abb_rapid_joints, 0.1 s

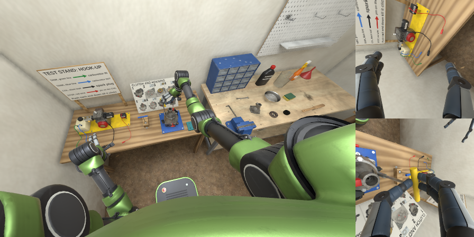R joints -5 43 53 14 -98 -98, 673 -32 1144, -21 78 -59, -15 57 81, 7, tips 0 -12 145, 12 12 147, -12 13 146. L joints 26 -15 135 0 -109 0, 426 386 1147, 69 33 -65, -58 -28 -76, 126, tips 0 75 145, 12 -74 147, -12 -74 147. Torso joints 842. Base. Head -12 58. Camera 103 -13 1833, 51 -11 -85, -21 -98 0
T_ROB_R: MoveAbsJ [-4.9,42.9,53.4,13.9,-98.3,-98.4], vmax, fine, tool0;
T_ROB_R: g_MoveTo 7.4;
T_ROB_R: Set_thumb [0.0,-11.8,144.6];
T_ROB_R: Set_index [11.5,12.5,146.6];
T_ROB_R: Set_middle [-11.5,12.9,145.9];
T_ROB_L: MoveAbsJ [25.7,-15.3,134.5,0.1,-109.3,-0.1], vmax, fine, tool0;
T_ROB_L: g_MoveTo 126.1;
T_ROB_L: Set_thumb [0.0,75.2,145.4];
T_ROB_L: Set_index [11.5,-74.1,146.5];
T_ROB_L: Set_middle [-11.5,-74.1,146.5];
Set_torso [842.3];
Set_base [0.0,0.0,0.0];
Set_head [-11.9,58.1];

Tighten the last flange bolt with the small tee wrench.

T_ROB_R: MoveAbsJ [-5.6,31.4,73.4,13.8,-101.0,-73.4], vmax, fine, tool0;
T_ROB_R: g_MoveTo 0.0;
T_ROB_R: Set_thumb [0.0,14.8,129.5];
T_ROB_R: Set_index [11.5,-10.3,135.8];
T_ROB_R: Set_middle [-11.5,-6.9,137.2];
Set_base [-0.1,0.1,0.0];
